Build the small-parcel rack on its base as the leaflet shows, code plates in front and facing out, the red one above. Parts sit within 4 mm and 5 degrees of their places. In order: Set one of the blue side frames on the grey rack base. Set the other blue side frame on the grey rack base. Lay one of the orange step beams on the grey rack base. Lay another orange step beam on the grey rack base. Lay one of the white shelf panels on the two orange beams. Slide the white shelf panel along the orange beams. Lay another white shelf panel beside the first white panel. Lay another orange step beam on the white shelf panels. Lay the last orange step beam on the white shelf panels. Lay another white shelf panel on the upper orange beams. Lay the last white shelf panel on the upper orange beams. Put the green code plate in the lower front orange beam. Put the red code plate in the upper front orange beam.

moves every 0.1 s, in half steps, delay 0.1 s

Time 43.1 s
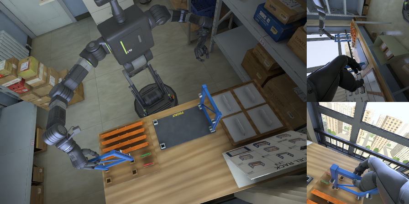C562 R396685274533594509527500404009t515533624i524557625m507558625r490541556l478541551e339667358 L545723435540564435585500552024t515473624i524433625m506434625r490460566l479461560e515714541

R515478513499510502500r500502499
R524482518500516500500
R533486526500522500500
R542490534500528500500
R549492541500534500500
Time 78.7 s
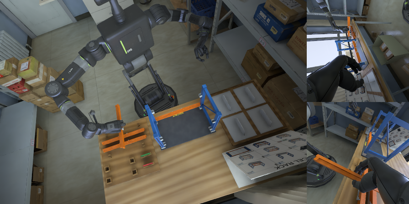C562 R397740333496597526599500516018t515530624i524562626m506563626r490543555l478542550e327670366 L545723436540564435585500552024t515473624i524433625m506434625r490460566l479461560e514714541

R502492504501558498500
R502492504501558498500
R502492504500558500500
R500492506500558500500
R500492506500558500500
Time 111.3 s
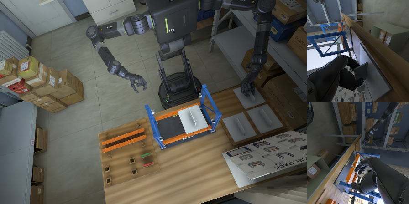C562 R436722385522565427596500528031t515524625i524570626m506569625r490540566l478539559e365675476 L612756379524555420596500528016t515469625i524438626m507437626r490460566l478461559e631678482

Lt500495500i500507500m500506500
Lt500495500i500507500m500506500
Lt500495499i500506499m500506499
Lt500498499i500503499m500501499
Lt500493497i499505498m499502498r500500499
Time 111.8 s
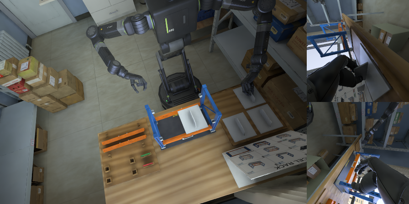C562 R436722385522564427596500528031t515524625i524570626m506569625r490540566l478539559e365675476 L612756379524555420596500528002t515463625i524447626m507446626r490460566l478461559e631678482

Lt501487495i498507497m499504497r500500497l501499498
Lt501483494i497509496m499506497
Lr500500497l501500497
L500496500t501485495r500500497l500500498
L500492500l500500498
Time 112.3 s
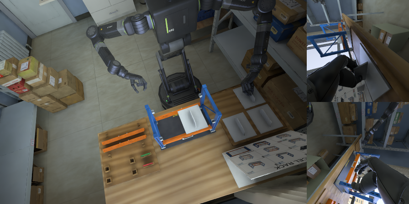C562 R436722385522565427596500528031t515524625i524570626m506569625r490540566l478539559e365675476 L612756379524555420596500528000t515461624i523447626m506446624r490460562l479460556e631678482

L500482500r500500497l500500498
L499470502
L490460505r500499497l500499498
L478452513
L459450523
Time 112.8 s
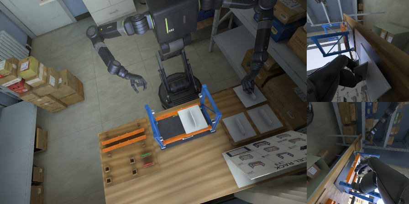C562 R436722385522565427596500528031t515524625i524570626m506569625r490540566l478539559e365675476 L611750379524555420596500528000t515461624i523447626m506446624r490459558l479460553e632675484

L438450534r500499498l500499498
L419458544
L405464550
L402468555r499499499
L400464556
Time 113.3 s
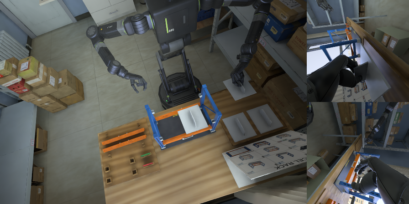C562 R436722385522565427596500528031t515524625i524570626m506569625r490540566l478539559e365675476 L592739390524555420596500529000t515461624i523447626m505446624r490458556l478458551e634676495

L400464553
L397462551
L395466544
L394472530
L390480513
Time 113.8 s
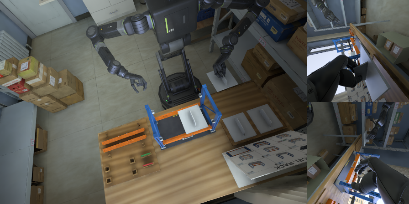C562 R436722385522564427596500528031t515524625i524570626m506569625r490540566l478539559e365675476 L566731403524555420596500529000t515461624i523447626m505446624r490457556l478458551e632687502

L389488493
L387494478e448574393
L385498468e434570384
L383498464
L386498464
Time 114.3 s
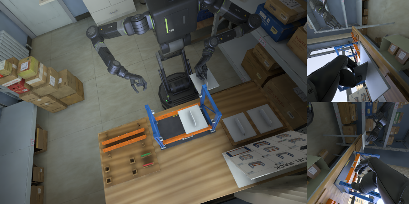C562 R436722385522565427596500528031t515524625i524570626m506569625r490540566l478539559e365675476 L537729400524555420596500529000t515461624i523447626m505446624r490457556l478458551e621705480

L384496465
L386498466
L384498465
L388498463e392516426
L397496457e403494428
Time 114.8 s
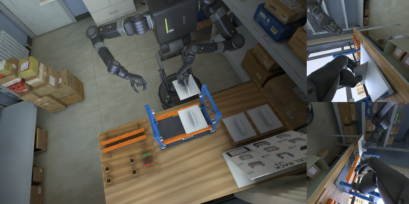C562 R436722385522565427596500528031t515524625i524570626m506569625r490540566l478539559e365675476 L507729391524555420596500529000t515461624i523447626m505446624r490457556l478458551e595717456

L408498444e414484438
L429496427
L450498408499502502500
L466498393
L477498384
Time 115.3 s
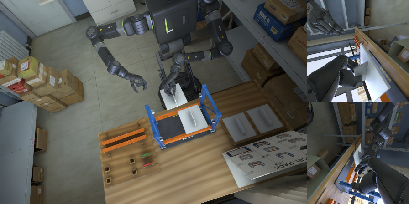C562 R436722385522565427596499528031t515524625i524570626m506569625r490540566l478539559e365675476 L487729373524555420596500528000t515461624i523447626m506446624r490457556l478458551e573714441

L481496382e456436450
L484496379e455410442
L487496382e451402446
L492500391e439426463
L498504408t500486495m500507497e439452478
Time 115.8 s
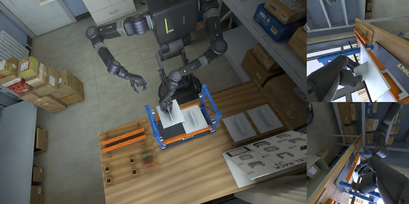C562 R436722385522565427596500528031t515524625i524570626m506569625r490540566l478539559e365675476 L481729343524555420596499528000t515461624i523447626m506446624r490457556l478458551e561697429

L504506429e444476491
L509508450e457484494
L511504470e472494499
L512502484e484498500
hold
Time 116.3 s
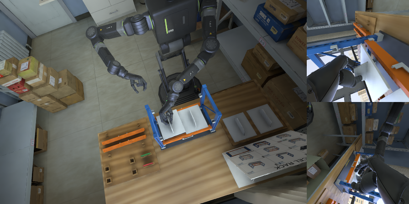C562 R436722385522565427596500528031t515524625i524570626m506569625r490540566l478539559e365675476 L481731328524555420596500528000t515461624i523447626m506447625r490457556l478458551e549690426

hold
hold
hold
hold
L505496504
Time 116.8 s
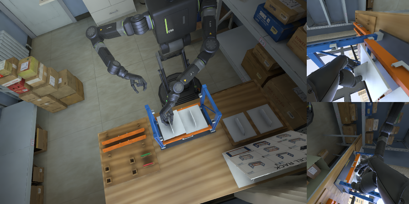C562 R436722385522565427596499528031t515524625i524570626m506569625r490540566l478539559e365675476 L481731328523555420596500528000t515461624i523447626m506447625r490457556l478458551e548690427

hold
hold
hold
L503498503502500504500
L504500501503500508500
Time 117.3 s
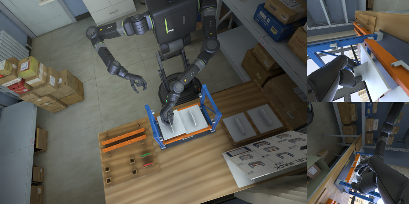C562 R436722385522565427596499528031t515524625i524570626m506569625r490540566l478539559e365675476 L481731328523555420596501528000t515461624i523447626m506447625r490457556l478458551e549690427

L506500500504502511500
L506500500502502513500
L506502500502502513500
L503506500504502511500
L504508495
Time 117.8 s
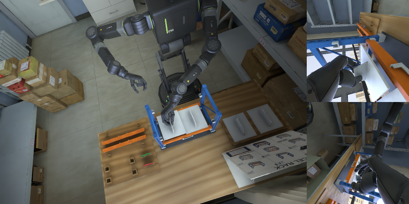C562 R436722385522565427596499528031t515524625i524570626m506569625r490540566l478539559e365675476 L482733328516559421596509527000t515461624i523447626m506447625r490457556l478458551e551691427

L504508493499500502500
L502508494494498498500
L502508501490498496500
L506506508491498498500
L513502509494500498500
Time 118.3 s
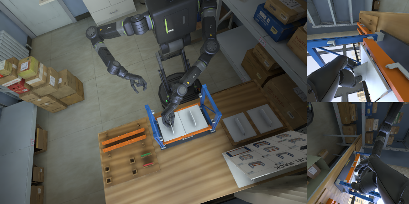C562 R436722385522565427596499528031t515524625i524570626m506569625r490540566l478539559e365675476 L482735327517556419596510527000t515461624i523447626m506446625r490457556l478458551e549694428

L510502506500500494500
L503502505502500491500
L496502502502500491500
L494502500501500493500
L494500500501500496500
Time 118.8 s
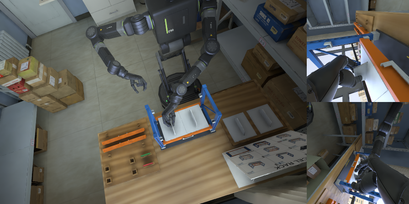C562 R436722385522565427596499528031t515524625i524570626m506569625r490540566l478539559e365675476 L483737327520555419596505527000t515461624i523447626m506446625r490457556l478458551e550695428

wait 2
Lt501489496i499506498m500505497
Lt500496499i500502499m500502499
Lt500501500i500499500m500499500
Lt500501500m500499500
Lt500501500i499498500m500498500
Lt500502500i500497500m500497500
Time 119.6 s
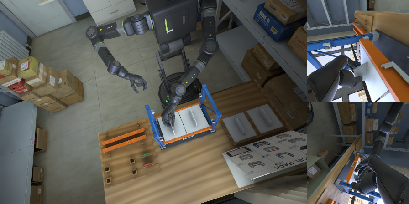C562 R436722385522565427596499528031t515524625i524570626m506569625r490540566l478539559e365675476 L482737327521555419596503527003t514463625i523446626m506445625r490457556l478458551e548694428

Lt500505500i500493500m500494500r500501502l500501501
Lt501510500i500489500m500490501r501503503
Lt501507500i500491500r500501506l501502505
Lr500501504l501501504
Ll501502504
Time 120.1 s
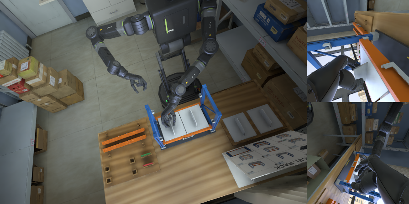C562 R436722385522565427596499528031t515524625i524570626m506569625r490540566l478539559e365675476 L482737327521555419596503527022t515472625i523435626m506435625r490460559l478460553e548694428

Lr500499504l500500504
Lr500500504
Lr500500503l500500502
Lr500500502
L500494506r500500501
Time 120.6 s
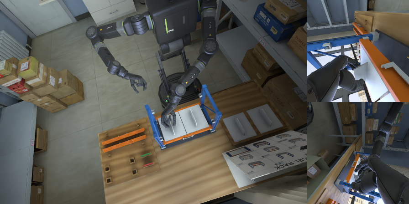C562 R436722385522565427596499528031t515524625i524570626m506569625r490540566l478539559e365675476 L482737327521555419596503527024t515473625i523434626m506434626r490460565l478461559e548694428

L499486510
L500474516
L500462518
L497440519
L494416519
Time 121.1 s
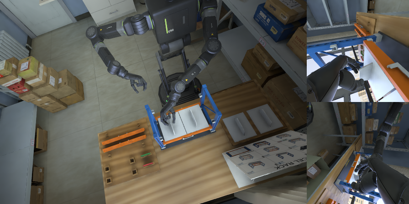C562 R436722385522565427596499528031t515524625i524570626m506569625r490540566l478539559e365675476 L482731330521555419596503527024t515473625i523434626m506434626r490460566l478461559e551693427

L498394514503500500500e520436483
L501378508e516422482
L503366503e512398484
L505368504503498500500e508394491
L515376513
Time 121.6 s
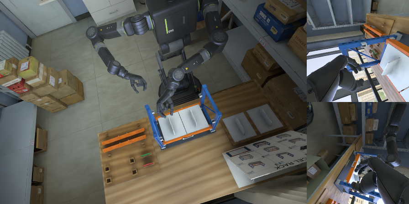C562 R436722385522565427596499528031t515524625i524570626m506569625r490540566l478539559e365675476 L481702332521556420596503527024t515473625i523434626m506434626r490460566l478461559e557677424

L529398525503500500500
L552422541502500501500e562474509
L572446555502500501500e583486514
L591472569
L602490581503500500500
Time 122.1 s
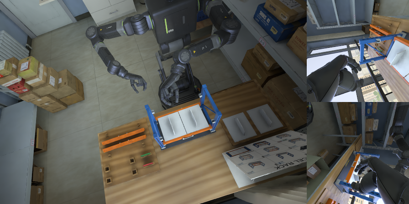C562 R436722385522564427596499528031t515524625i524570626m506569625r490540566l478539559e365675476 L492681342521557421596503527024t515473625i523434626m506434626r490460566l478461559e570663425

L605500587504498501500
L606502588
L606500588504500501500
L608500587504500498500e603496574
L609502588e602496587
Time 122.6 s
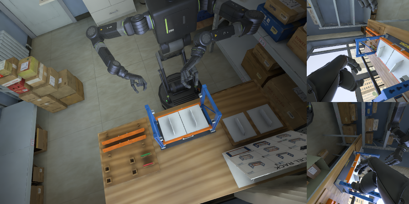C562 R436722385522565427596499528031t515524625i524570626m506569625r490540566l478539559e365675476 L519681363521559422596503527024t515473625i523434626m506434626r490460566l478461559e599665437

L611502589503498500500e599498600
L608500589504498501500
L609498588
L608504587506500500500
L608502587
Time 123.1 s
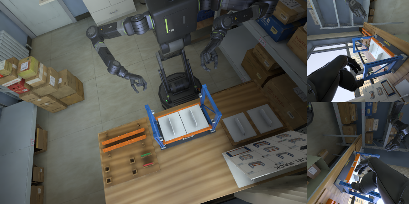C562 R436722385522564427596499528031t515524625i524570626m506569625r490540566l478539559e365675476 L546681386521560423596502528024t515473625i523434626m506434626r490460566l478461559e624664463

L606508585
L606516582
L601532578504500501500
L598548576
L590566571504498501500
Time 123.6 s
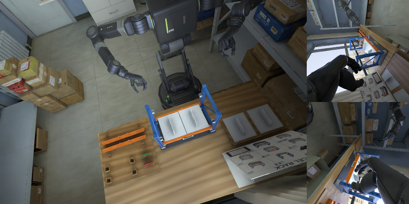C562 R436722385522564427596499529031t515524625i524570626m506569625r490540566l478539559e365675476 L572685407521562424596501528024t515473625i523434626m506434626r490460566l478461559e635666502

L587580568
L584586565503500500500
L583588563503500500500e463486603
L583588563e462494586
L579584561503500500500e464504575
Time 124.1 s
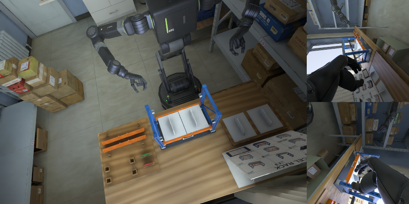C562 R436722385522564427596499528031t515524625i524570626m506569625r490540566l478539559e365675476 L594706425521563426596501529024t515473625i523434626m506434626r490460566l478461559e629664537

L570572554
L557560544
L540542530501500498500
L524528518
L512514508
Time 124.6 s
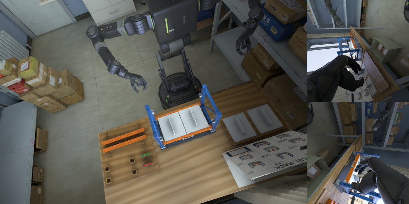C562 R436722385522564427596500528031t515524625i524570626m506569625r490540566l478539559e365676476 L608722437522564426596501529024t515473625i523434626m506434626r490460566l478461559e622666550

hold
L501500498
hold
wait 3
L500500494
hold
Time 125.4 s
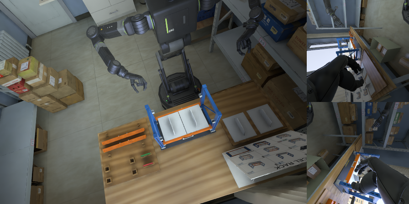C562 R436722385522564427596500528031t515524625i524570626m506569625r490540566l478539559e365675476 L609723437522564426596501529024t515473625i523434626m506434626r490460566l478461559e621667550

L500500494
hold
hold
hold
B500498500
B502492500
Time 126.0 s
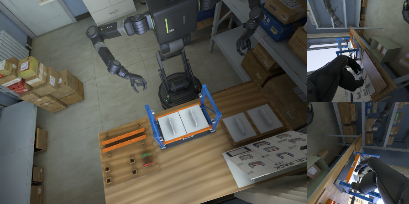C562 R436722385522564427596500528031t515524625i524570626m506569625r490540566l478539559e365675476 L609723437522564426596501529024t515473625i523434626m506434626r490460566l478461559e622667550

B505482499
B507470499
B509460499
L491496495501500498500 B511452499
B513446498
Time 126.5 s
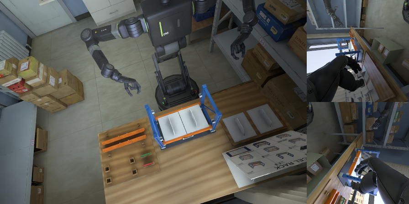C562 R423721378522564427596500528031t515524625i524570626m506569625r490540566l478539559e354676470 L596723429521564426596501528024t515473625i523434626m506434626r490460566l478461559e612666543

B514443498
B514441498
B514441499
B513443499
B512447498
